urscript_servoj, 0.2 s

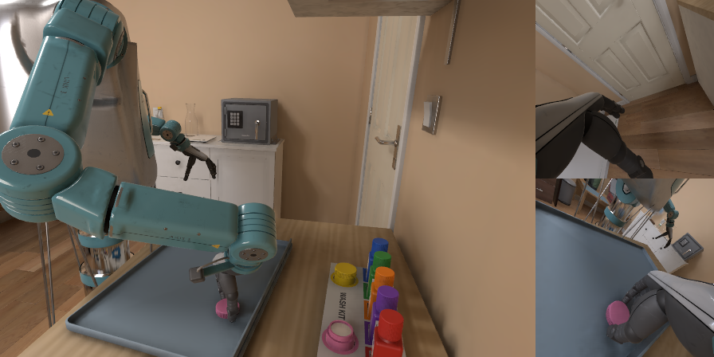R joints -19 48 10 89 88 -81 -105, 241 -418 19, 1 0 -100, 1 100 0, 29, tips 15 16 125, 15 76 126, 6 44 74. L joints -25 52 -4 117 21 -44 35, 335 369 43, 0 0 -100, -100 0 0, 96, tips 15 12 123, 21 -106 124, 4 -106 125. Torso joints 381. Base. Camera 111 -915 419, 37 89 -28, 93 -38 2
servoj([-0.3243, 0.8395, 0.1691, 1.5588, 1.5348, -1.4146, -1.8369]) # right
rq_move(178) # right
set_thumb([0.015, 0.016, 0.125]) # right
set_index([0.015, 0.076, 0.126]) # right
set_middle([0.006, 0.044, 0.074]) # right
servoj([-0.4307, 0.9025, -0.0748, 2.0479, 0.3658, -0.7755, 0.6113]) # left
rq_move(0) # left
set_thumb([0.015, 0.012, 0.123]) # left
set_index([0.021, -0.106, 0.124]) # left
set_middle([0.004, -0.106, 0.125]) # left
set_torso([0.381])
set_base([0.000, 0.000, 0.0000])

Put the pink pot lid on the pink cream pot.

servoj([-0.3488, 0.8614, 0.2070, 1.5993, 1.5520, -1.4266, -1.7969]) # right
rq_move(225) # right
set_thumb([0.015, 0.021, 0.125]) # right
set_index([0.015, 0.069, 0.126]) # right
set_middle([0.005, 0.044, 0.074]) # right
servoj([-0.4321, 0.9030, -0.0738, 2.0484, 0.3662, -0.7748, 0.6114]) # left
set_base([0.000, 0.000, 0.0002])
